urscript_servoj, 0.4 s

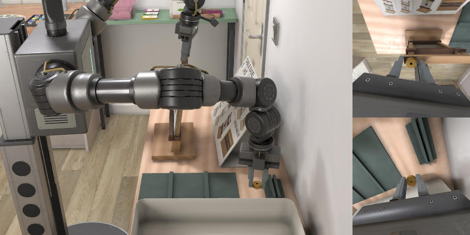R joints 104 29 -123 68 -70 22 -124, 629 -348 79, -1 2 -100, 95 -30 -1, 25. L joints 136 12 -116 99 -69 50 156, 463 111 313, -14 1 -99, -30 -95 3, 41. Torso joints 655. Base. Camera 349 -1348 840, 4 88 -47, 100 -7 -3
servoj([1.8074, 0.5089, -2.1418, 1.1844, -1.2188, 0.3758, -2.1559]) # right
rq_move(197) # right
servoj([2.3760, 0.2064, -2.0245, 1.7315, -1.2127, 0.8721, 2.7258]) # left
rq_move(161) # left
set_torso([0.655])
set_base([0.000, 0.000, 0.0000])

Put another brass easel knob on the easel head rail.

servoj([1.9921, 0.4584, -2.1269, 1.4297, -1.2710, 0.4927, -2.3169]) # right
rq_move(255) # right
servoj([2.3663, 0.2145, -2.0139, 1.7369, -1.2170, 0.8632, 2.7728]) # left
set_base([0.000, 0.000, -0.0003])
